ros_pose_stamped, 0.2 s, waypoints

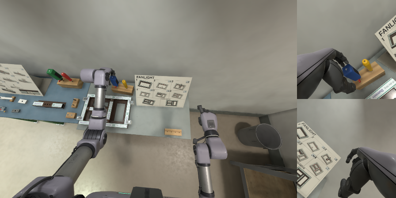R 402 -293 296, 61 -6 -79, 79 14 60, 31, tips 15 14 110, 24 78 111, 5 43 74, -11 40 66, -27 38 60. L 610 304 265, 0 -1 -100, -99 11 0, 62, tips 15 -9 125, 24 -86 125, 5 -86 125, -14 -86 122, -36 -86 109. Base. Camera 216 4 944, 36 3 -93, 8 -100 0
right_pose: {position: {x: 0.4019, y: -0.2928, z: 0.2961}, orientation: {x: 0.628, y: 0.707, z: 0.192, w: 0.263}}
right_gripper: {position: 0.0312}
right_thumb: {thumb_x: 0.0153, thumb_y: 0.0145, thumb_z: 0.1100}
right_index: {index_x: 0.0237, index_y: 0.0782, index_z: 0.1106}
right_middle: {middle_x: 0.0050, middle_y: 0.0432, middle_z: 0.0738}
right_ring: {ring_x: -0.0113, ring_y: 0.0400, ring_z: 0.0660}
right_little: {little_x: -0.0271, little_y: 0.0377, little_z: 0.0596}
left_pose: {position: {x: 0.6102, y: 0.3039, z: 0.2652}, orientation: {x: 0.667, y: -0.745, z: 0.001, w: 0.003}}
left_gripper: {position: 0.0620}
left_thumb: {thumb_x: 0.0152, thumb_y: -0.0088, thumb_z: 0.1245}
left_index: {index_x: 0.0240, index_y: -0.0859, index_z: 0.1253}
left_middle: {middle_x: 0.0050, middle_y: -0.0858, middle_z: 0.1254}
left_ring: {ring_x: -0.0142, ring_y: -0.0856, ring_z: 0.1215}
left_little: {little_x: -0.0362, little_y: -0.0857, little_z: 0.1091}
base: {forward: 0.0000, left: 0.0000, turn_left: 0.000}

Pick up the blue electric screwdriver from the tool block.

right_pose: {position: {x: 0.4019, y: -0.2924, z: 0.2959}, orientation: {x: 0.628, y: 0.708, z: 0.192, w: 0.262}}
right_gripper: {position: 0.0311}
right_index: {index_x: 0.0237, index_y: 0.0783, index_z: 0.1107}
right_ring: {ring_x: -0.0114, ring_y: 0.0401, ring_z: 0.0655}
right_little: {little_x: -0.0273, little_y: 0.0375, little_z: 0.0589}
left_pose: {position: {x: 0.6413, y: 0.3185, z: 0.2592}, orientation: {x: 0.669, y: -0.743, z: 0.000, w: -0.002}}
left_gripper: {position: 0.0622}
left_thumb: {thumb_x: 0.0152, thumb_y: -0.0082, thumb_z: 0.1245}
left_index: {index_x: 0.0242, index_y: -0.0850, index_z: 0.1251}
left_middle: {middle_x: 0.0050, middle_y: -0.0856, middle_z: 0.1253}
left_ring: {ring_x: -0.0147, ring_y: -0.0854, ring_z: 0.1216}
left_little: {little_x: -0.0358, little_y: -0.0858, little_z: 0.1091}
